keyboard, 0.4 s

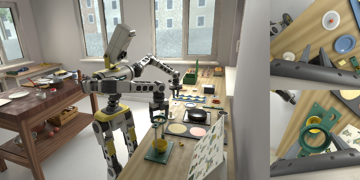R 114 566 999, 0 100 0, 92 0 38, 91. L 340 679 1605, 0 100 0, 96 0 29, 28. Base. Camera 807, -2 35 94, 100 6 0

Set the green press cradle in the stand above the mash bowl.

R> x10 L> d17 f45 w81 q1
